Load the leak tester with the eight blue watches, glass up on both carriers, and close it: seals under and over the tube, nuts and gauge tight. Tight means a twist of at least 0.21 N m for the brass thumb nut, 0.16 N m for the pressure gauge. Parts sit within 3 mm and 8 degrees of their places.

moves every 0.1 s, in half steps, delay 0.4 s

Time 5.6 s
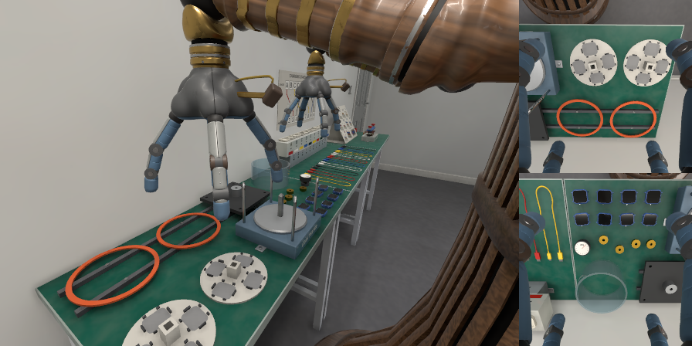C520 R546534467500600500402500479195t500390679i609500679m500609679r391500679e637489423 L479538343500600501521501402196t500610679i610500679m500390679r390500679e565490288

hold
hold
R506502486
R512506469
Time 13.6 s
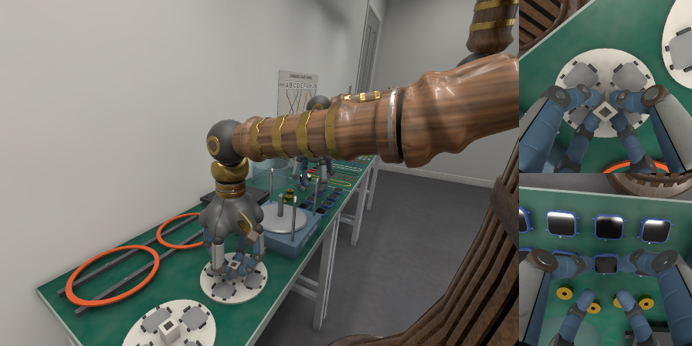C520 R547585446500600500404500472053t500464679i537500679m500536679r464500679e642489413 L484594352500600500465500406022t500521678i521500678m500480678r480500678e560491290

L501496499
L501484499
L501464499m500507497
L503434500500502500500
L503408503500504500500
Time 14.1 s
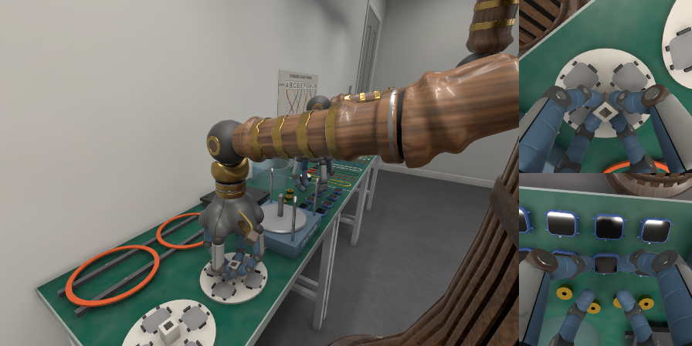C520 R547585446500600500404500472053t500464679i537500679m500536679r464500679e642489413 L484594352500600500465500406020t500520678i520500678m500481677r481500677e561491290

L508390511500506500500t500493497i490501495m500510495r510500495
L518384524499508499500t500492496i488501494m500511494r511500494
L529392544499510499500m500512494r512500494
L541404564499510499500
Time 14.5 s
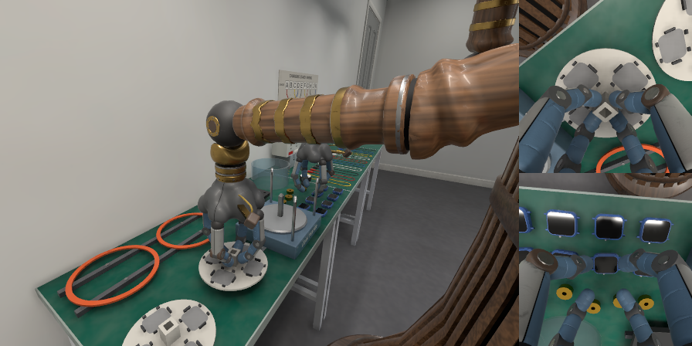C520 R547585446500600500404500472053t500464679i537500679m500536679r464500679e642489413 L484580353499600500463500407020t500520678i520500678m500481678r481500677e563491287

L550424580499510499500
L560444592499510499500
L566464598500510497500
L567482599501510499500
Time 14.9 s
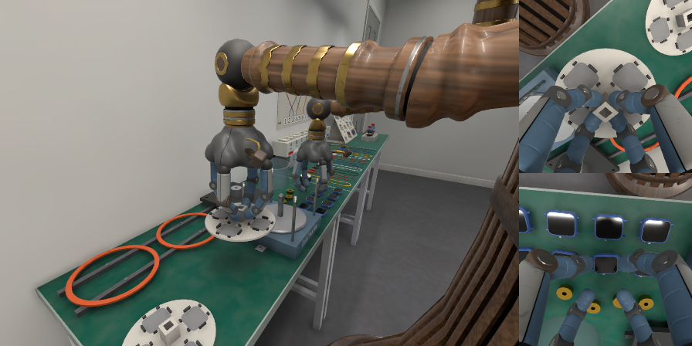C520 R547585446500600500404500472053t500464679i537500679m500536679r464500679e642489413 L490556362499600500457500410019t500520678i520500678m500482678r482500677e563491287

L563504592500510500500
L553524580501508499500
L539546557501504499500
L525558534501504499500
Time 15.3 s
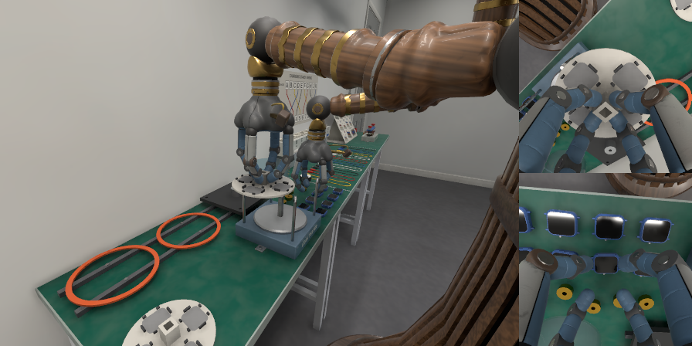C520 R547585446500600500404500472053t500464679i537500679m500536679r464500679e642489413 L504548384499600499450499413019t500520678i520500678m500482678r482500677e558492295

L511548514
L504532501
L500516497
hold
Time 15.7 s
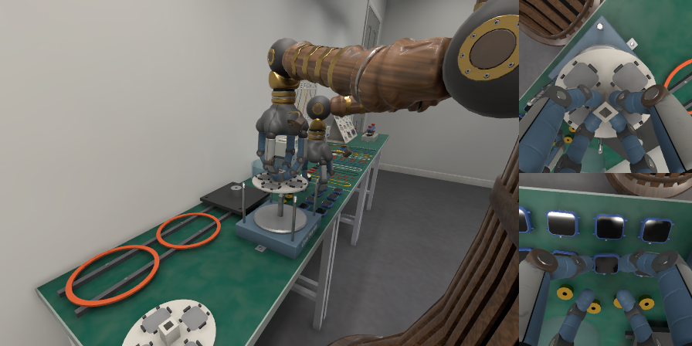C520 R547585447500600500404500472053t500464679i537500679m500536679r464500679e642489413 L513557398500600498446498416019t500520678i520500678m500482678r482500677e554492303

hold
hold
L501502496
L503506494503500500500
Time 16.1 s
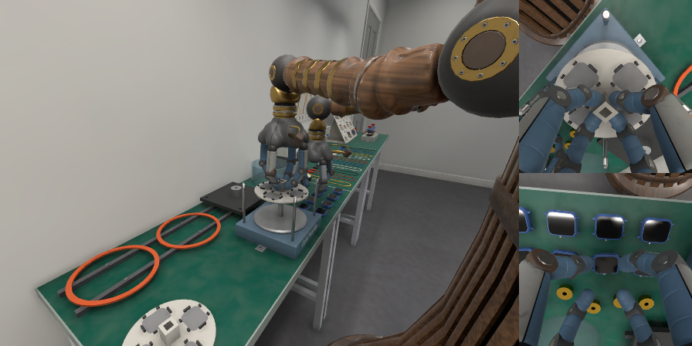C520 R547585446500600500404500472053t500464679i537500679m500536679r464500679e642489413 L513562398500600499446499416019t500520678i520500678m500482678r482500677e554492303

L501518496
L500530497
L500540497i488501493m501511494r511501494
L500546497
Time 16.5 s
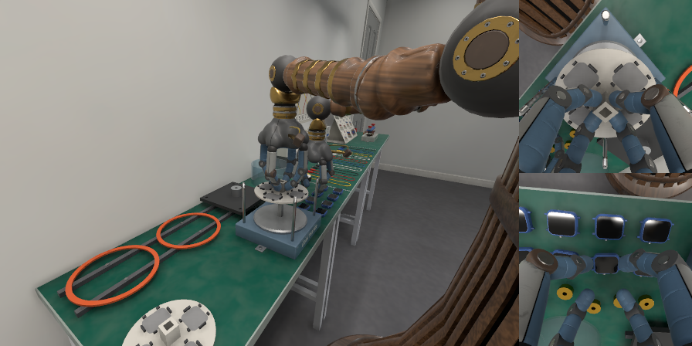C520 R547585447500600500404500472053t500464679i537500679m500536679r464500679e642489413 L513562398500600500446500416019t500520678i520500678m500482678r482500677e554492303

L501546499
L500542497
L501534496
L501524496
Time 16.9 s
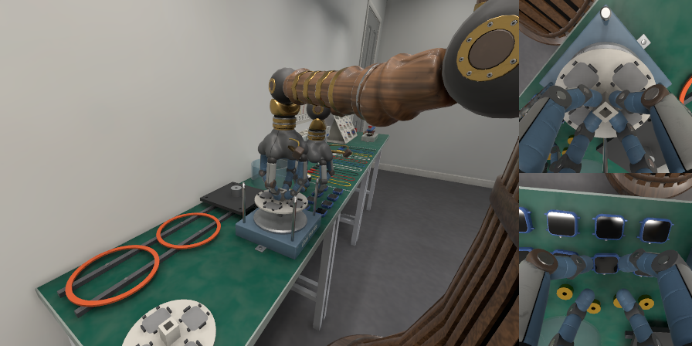C520 R547585446500600500404500472053t500464679i537500679m500536679r464500679e642489413 L513570398500600500446500416019t500520678i520500678m500482678r482500677e555492302

L500516497
L500510497
hold
hold
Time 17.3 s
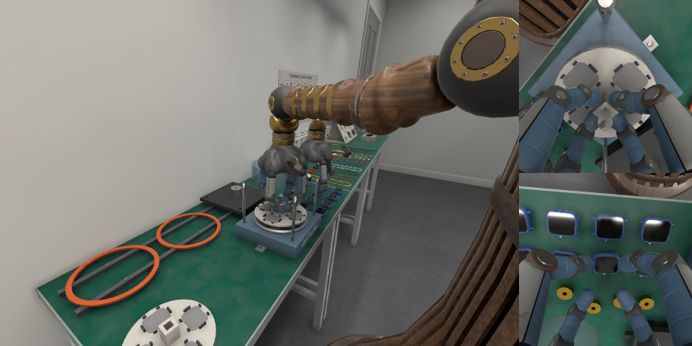C520 R547585447500600500404500472053t500464679i537500679m500536679r464500679e642489413 L514579398500600500446500416019t500520678i520501678m500482677r482500677e554492303

hold
R501514496 Lt500496498i494500497m500505497r506501497
R503528494500498500500 L501496499t500501500i499500500m500501500r501500500
R501536496 Li501500500m500499500r499500500
R501540496 Lt500501500i501500500m500499500r498500500
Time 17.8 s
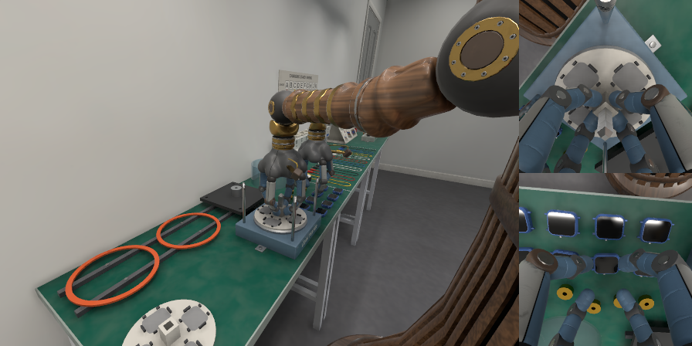C520 R547585447500600500404500472053t500464679i537500679m500536679r464500679e642489413 L513581398500600500446500416019t500520678i520501678m500482678r482500677e554492303

R501530496501500501500 L500496497t500502499i502500499m500498499r498500499
R500518497t500503500i497500500m500497500r503500500 L500492497t500503499i503500499m500497499r497500499
R501512499t500509500i492500500m500492500r508500500 L500482497t500507500i508500500m500491500r492500500
R501508499t500506500i494500500m500494500r506500500 L501464496i507500501m500491501r492500501
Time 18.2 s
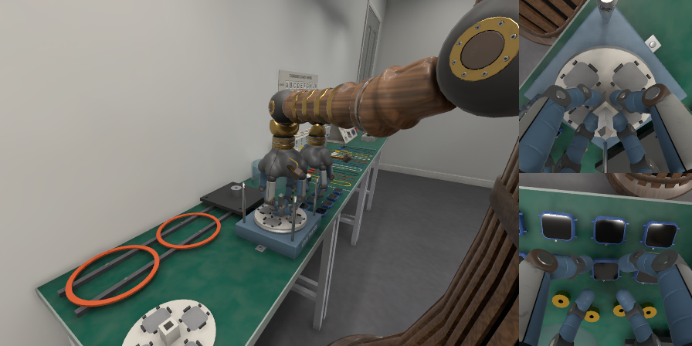C520 R547592446500600500404500471053t500464679i537500679m500536679r464500679e639490412 L514581398500600501446500416023t500522678i522500678m500480678r480500678e554492303

Rt500505498i494500498m500493498r506500498 L500434497t500505501r493500501
R499510499t500508496i490500495m500489495r510500495 L496408493r496500501
Rt500510495i487500493m500487493r513500493 L486404477
Ri488501494m500488494 L473416459m500499501
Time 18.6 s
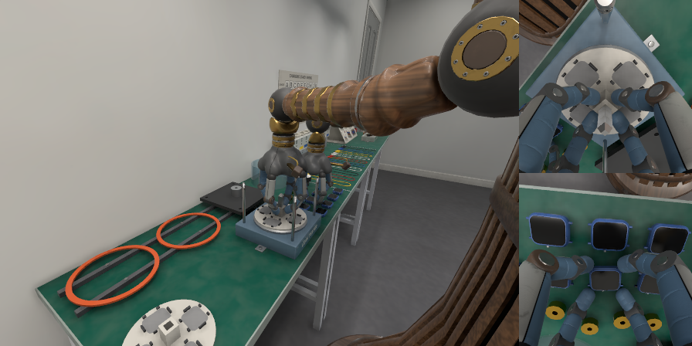C520 R547596446500600500404500471049t500466679i534500679m500534679r466500679e639490412 L513579398500600501446501416030t500526677i525500677m500477677r477500677e554492303

Rt500509496i489501495m500489495r512500495 L459442436499494499500
L445468416499484499500t500498501i499500501m500502501r501500501
L437496402499468499500t500499500i499500500m500503499r501500500
L433520395497454500500t500495498i493500497m500508496r507500497
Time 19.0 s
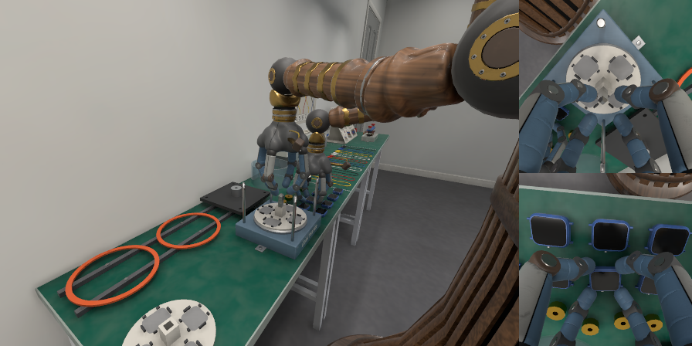C520 R547596446501600500404501471044t500468679i532500678m500531678r468500678e638490412 L512561395500600501446501416041t500530678i530500678m500470678r470500678e556492300

L433534395497444500500t500499500i499500500m500502500r501500500
R500504497 L434542399499436501500t500497499i495500499m500505499r504500499
R500488497 L436546401499430501500t500495498i493500497m500508497r507500497
R499464496499504501500 L437548399499428501500t500501500i501500500m500499500r499500500
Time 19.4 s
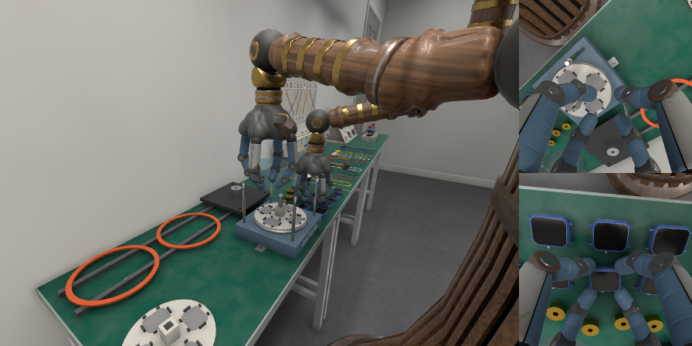C520 R547596446501600500404501471044t500468678i531499678m500531678r469500678e638490412 L499554375501600501462501407038t500529679i529500679m500472679r471500679e561491291

R496428493499522501500m501489496r512499495 L438548401499430501500t500498499i498500499m500502499r502500499
R490404482500540500500 L438550401499432501500t500503502i505500503m500494503r496500503
R478398463500560500500 L440548402500438503500
R464402446500574500500m501489495 L441546406500446503500
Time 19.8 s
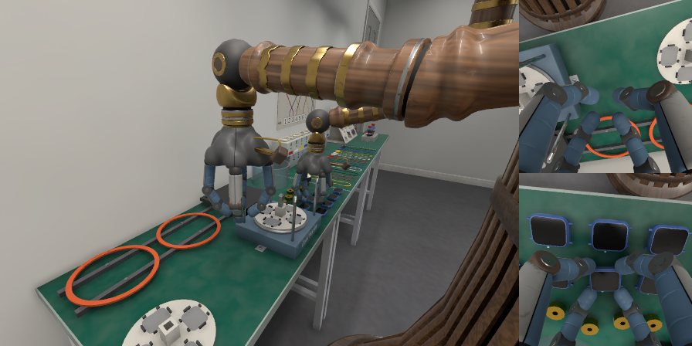C520 R547594446500600500404500472043t500468678i531499678m500531678r468500678e640490412 L484564353501600501512500401026t500524677i522500676m500479676r477500676e565491288

R457418436499578499500e472506486 L451538422499460501500
R452438432499578499500 L461528440499474501500
R450452429499578499500 L469522455499482501500
R448464425499576499500 L480516469499488501500
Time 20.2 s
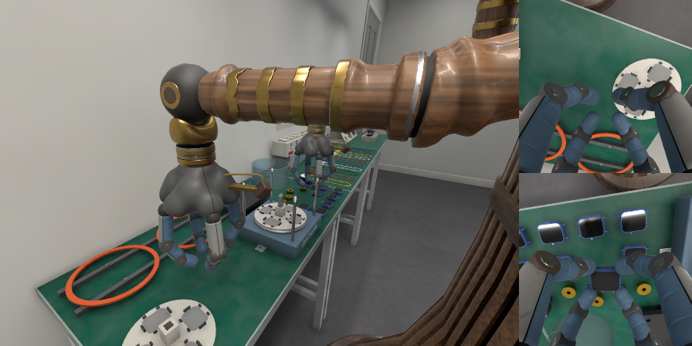C520 R543574440499600500400499508044t500468678i531500678m500531678r468500678e642490409 L470575331501600501559500419034t500527679i526500678m500474678r473500679e564491290

R447476423500574500500 L487508479500494503500
R452502429500566500500 L496502487
R461530440499556501500 L501500496499500501500
R472556457499548501500
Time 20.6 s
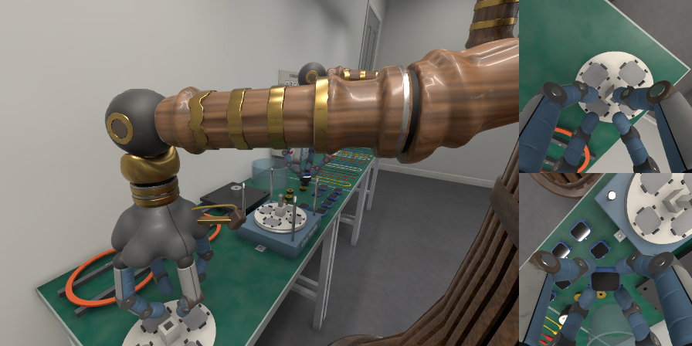C520 R532561425500600500423500564043t500468678i531500678m500531678r468500678e633491405 L461582318501600501574500433035t500527679i527500679m500473679r473500679e560492293

R485572476499540501500
R496560490499526501500
R500538497499514501500
R503518500
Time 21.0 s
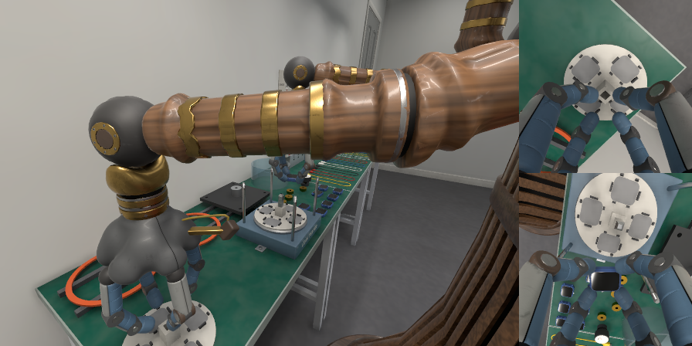C520 R521564410500600501462499592043t500468678i531500678m500531678r468500678e625492403 L460583316500600501575500434035t500527679i527500679m500473679r473500679e560492293

hold
hold
hold
hold
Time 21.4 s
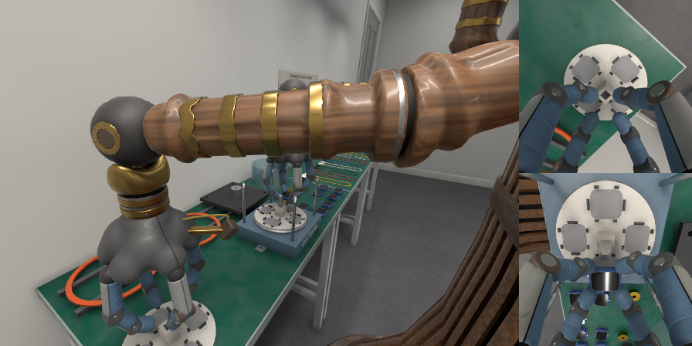C520 R520576408501600500479500598043t500468678i531500678m500531678r468500678e623492402 L460583316500600500575500434035t500527679i527500679m500473679r473500679e560492293

hold
R501500501t500508497i489502495r512498495 L501498501
R503500503 L503498503
hold
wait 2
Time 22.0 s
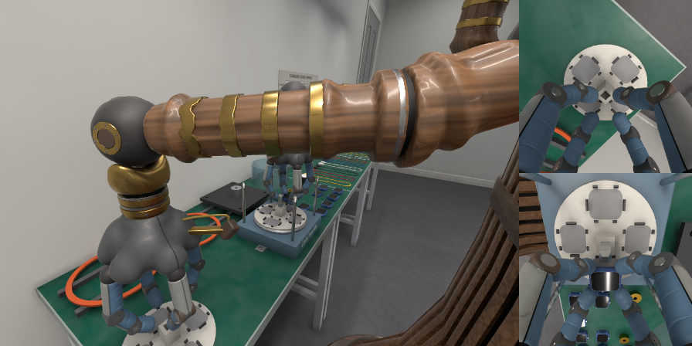C520 R520576408500600500479500598043t500468678i531500678m500531678r468500678e623492402 L460583316500600500575500434035t500527679i527500679m500473679r473500679e560492293

R503508500
R503520500
R503526500
R503524500500500503500
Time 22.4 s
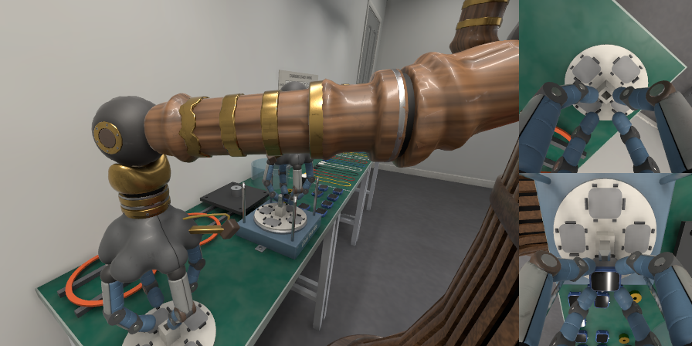C520 R520576408500600500479500598044t500468678i531500678m500531678r468500678e623492402 L460583316500600500575500434035t500527679i527500679m500473679r473500679e560492293

R503518500
R503510500
R503504500
Rm502489495
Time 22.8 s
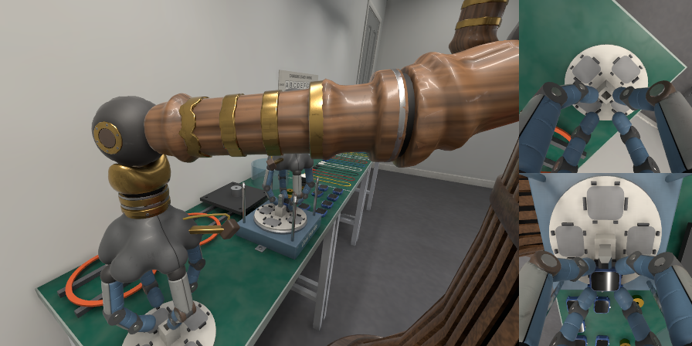C520 R520581408500600500479500598044t500468678i531500678m500531678r468500678e623492402 L460583316500600500575500434035t500527679i527500679m500473679r473500679e560492293

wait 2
R503500500t500504499i494501498m501494498r506499498
R503498500t500501500i499500500m499500500r501500500
Rt500499500i501500500m500501500r499500500
Rt500498500i502500500m500501500r498500500
R503498500t500498499i502500499m500502499r498500499
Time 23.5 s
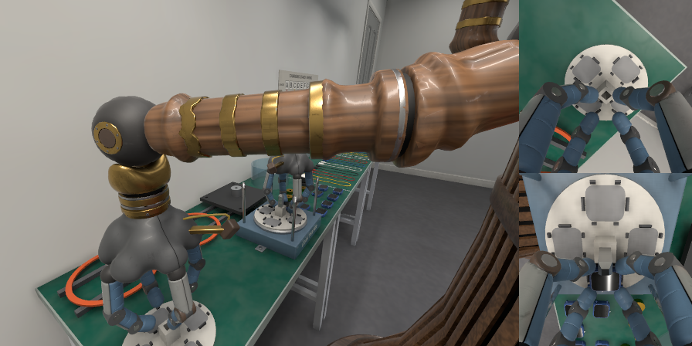C520 R520583408499600500479500598045t500468679i532500678m500532679r468500679e623492402 L460583316500600500575500434035t500527679i527500679m500473679r473500679e560492293

R503494500t500498500
R503482500i501500500
R504468501i502500501m501502501r498500501
R511448514500502500500t500499500
R524434530t500499500
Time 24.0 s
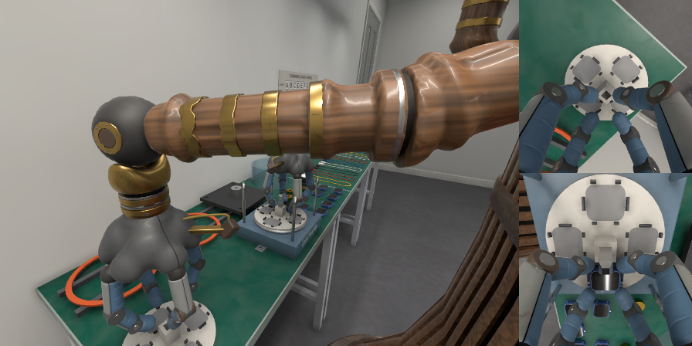C520 R520582408499600500479500598048t500466678i534500678m499534678r466500678e623492402 L460583316500600500575500434035t500527679i527500679m500473679r473500679e560492293

R545438554499504499500t500499500i501500500m500501500r499500500
R560450575t500499500e545496512
R562474577500504500500e544496513
R555500570501506499500
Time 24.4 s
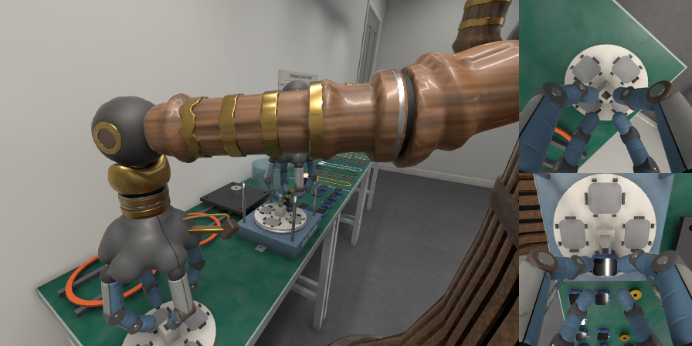C520 R522571411499600500480500598052t500464679i536500679m500536679r464500679e627492403 L460583316500600500575500434035t500527679i527500679m500473679r473500679e560492293

R539534551
R524558530500502500500
R511574514500504500500
R504576504
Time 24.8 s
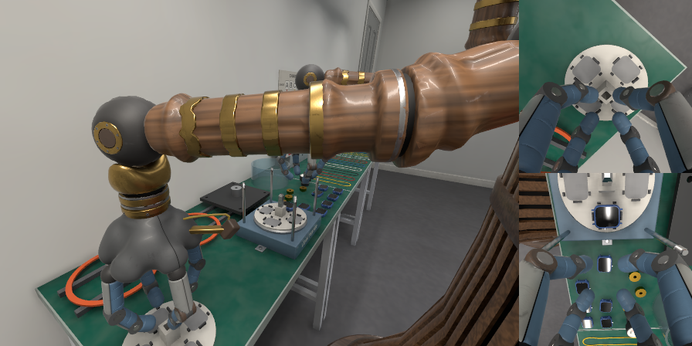C520 R535565427499600500483500599054t500463679i536500678m500536679r464500679e637491404 L460583316500600500575500434035t500527679i527500679m500473679r473500679e560492293

R501556499
R504532499
R504514499
hold
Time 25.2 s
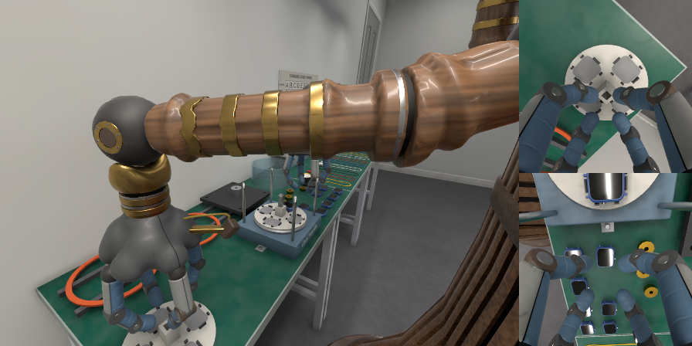C520 R538581432500600499486501599054t500463679i536500678m500537679r463500679e636491404 L460583316500600500575500434035t500527679i527500679m500473679r473500679e560492293

hold
R503514500
R503530500
R501538499503502500500
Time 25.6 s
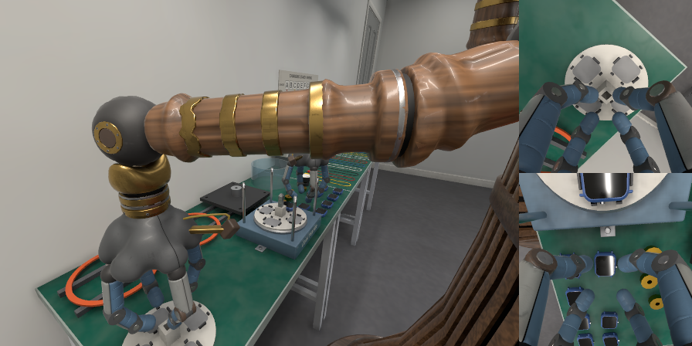C520 R538585431500600500486500599054t500463679i536500678m500537679r463500679e636491404 L460583316500600500575500434035t500527679i527500679m500473679r473500679e560492293

R501540499
R501530499500500500500
R503518500t500503500i498500500m500498500r502500500
R501512501t500508500i492500500m500492500r508500500
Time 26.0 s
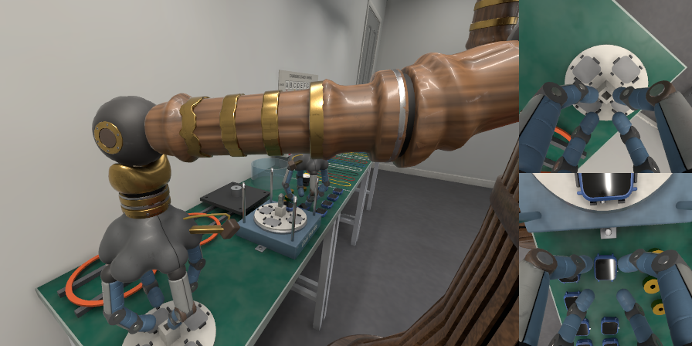C520 R538590432500600500486500599054t500463679i536500678m500537679r463500679e635491404 L460583316500600500575500434035t500527679i527500679m500473679r473500679e560492293

R503510500t500511500i489500500m500489500r511500500
R503508500t500503499i496500499m500496499r504500499
Rt500505497i492500496m500493496r508500496
Rt500508495i488500493m500488493r512500493
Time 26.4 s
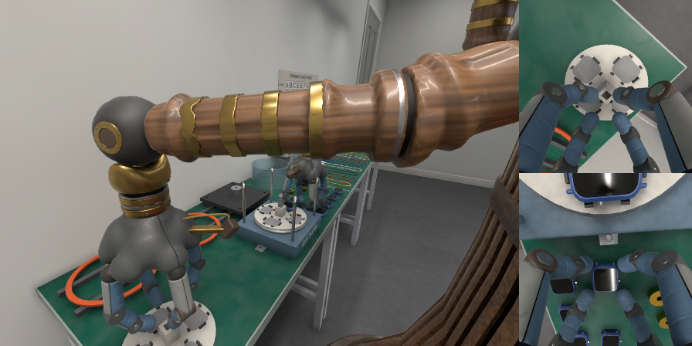C520 R538596431500600500486500599049t500466679i534500679m500534679r466500679e632491404 L460583316500600500575500434035t500527679i527500679m500473679r473500679e560492293

hold
Ri489499495m500490495r511500495
hold
hold
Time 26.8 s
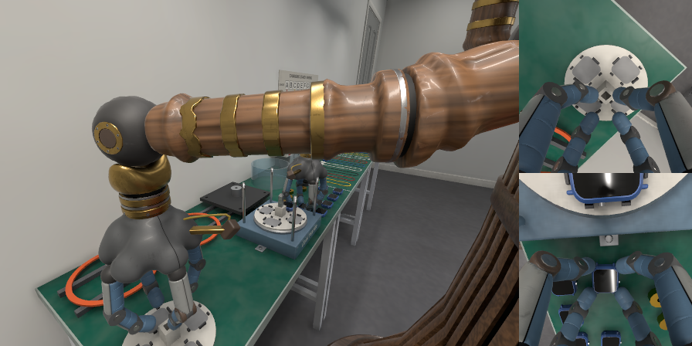C520 R538596431500600500486500599044t500468678i532500678m500532678r468500678e632491404 L460583316500600500575500434035t500527679i527500679m500473679r473500679e560492293

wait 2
R503504503
R503488503
R501466501
R499432496m499491496
R494404491e518496507
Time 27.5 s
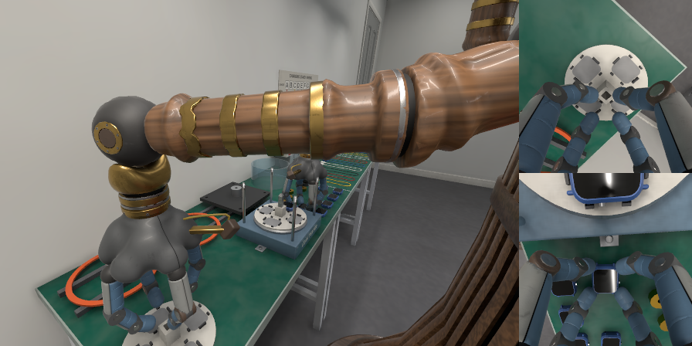C520 R538596431500600499486501599044t500468678i532500678m500531678r469500678e632491404 L460583316500600500575500434035t500527679i527500679m500473679r473500679e560492293

R483390483
R470388473r510501495
R452394463500498500500
R438406452499496499500
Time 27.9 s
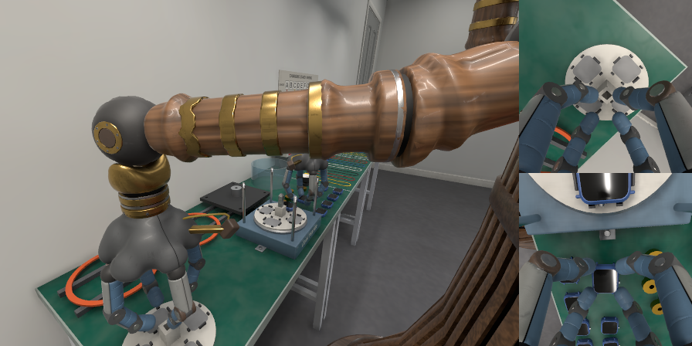C520 R537582431500600501486499599044t500468678i532500678m500531678r469500678e636491404 L460583316500600500575500434035t500527679i527500679m500473679r473500679e560492293

R424424440500496497500
R416444434500496497500
R421474437499496499500
R432504446500496500500
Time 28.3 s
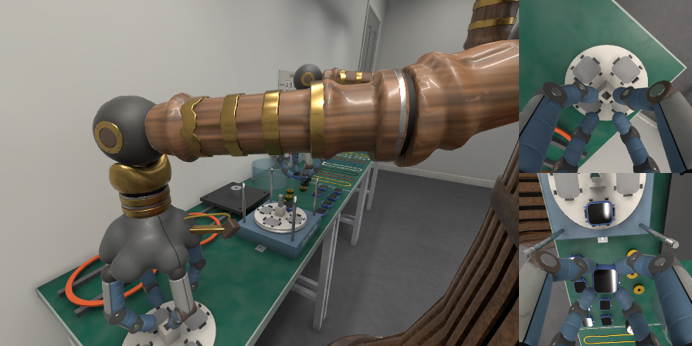C520 R527559423499600500485499599044t500468678i532500678m500531678r468500678e630492404 L460583316500600500575500434035t500527679i527500679m500473679r473500679e560492293

R448544456
R463574469499498501500
R480584483499496501500
R493578493
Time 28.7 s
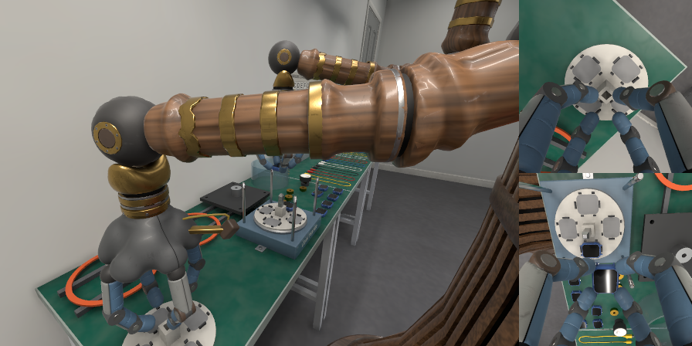C520 R509554409500600501482499598044t500468678i532500678m500531678r468500678e613492401 L460583316500600500575500434035t500527679i527500679m500473679r473500679e560492293

R500558500
R504536501
R504516501
hold
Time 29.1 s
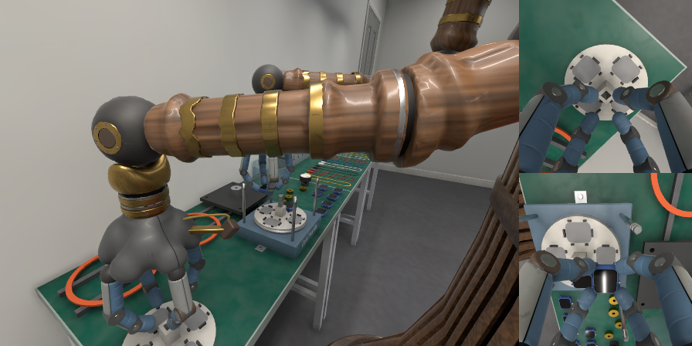C520 R503571404502600501480500598044t500468678i532500678m500531678r468500678e606491400 L460583316500600500575500434035t500527679i527500679m500473679r473500679e560492293

hold
R504510501i489498495r510502496
R504522501500498503500
R503526503
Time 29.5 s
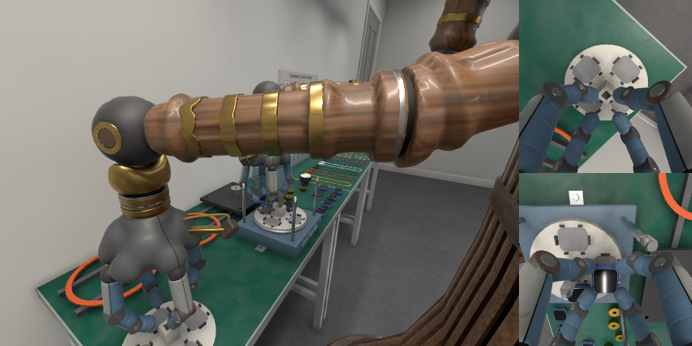C520 R503576404501600500480500598044t500468678i532500678m500531678r468500678e606491400 L460583316500600500575500434035t500527679i527500679m500473679r473500679e560492293

R503524503
R504518501499500501500
R503510500
hold
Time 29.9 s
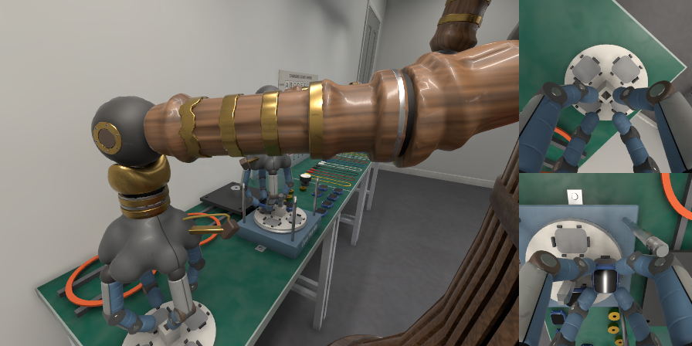C520 R503580404500600500479499598044t500468678i532500678m500531678r468500678e606491400 L460583316500600500575500434035t500527679i527500679m500473679r473500679e560492293

hold
Rt500507497i490498496m498491497r509501497
Rt500503499i495499499m499496499r504500499
R503498500t500499500i501500500m500501500r499500500
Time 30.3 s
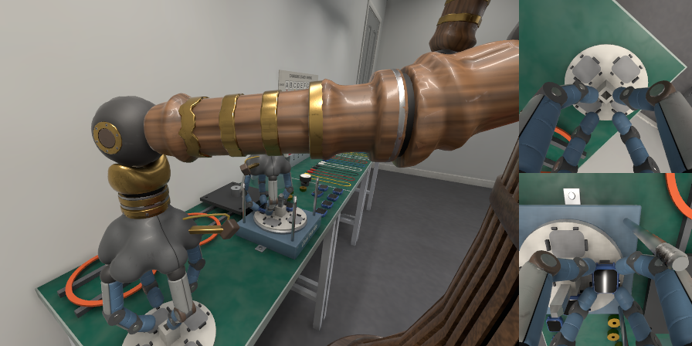C520 R503583404499600500479500598044t500468678i532500678m501531678r469500678e606491400 L460583316500600500575500434035t500527679i527500679m500473679r473500679e560492293

hold
Rt500498500i501500500m500502500r498500500
R504494501i501500500r498500500
R504480501
R503462500t500499500i501500500
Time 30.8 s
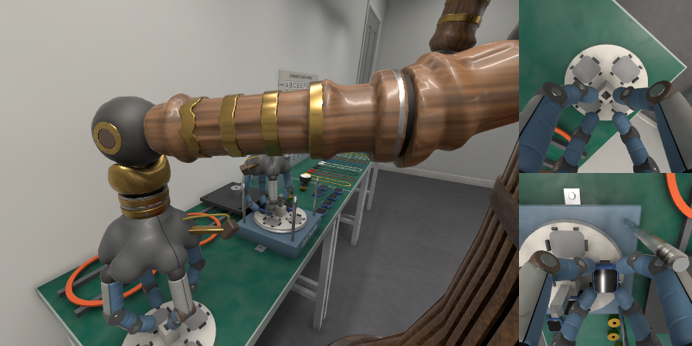C520 R503583404499600500479500598045t500467679i533500679m501532678r468500678e606491400 L460583316500600500575500434035t500527679i527500679m500473679r473500679e560492293

R503432500t500499500i502500500m500502500r498500500
R504408501t500498500r498500501
R511404503i502500500m499502500r498500501
R524414507500504497500
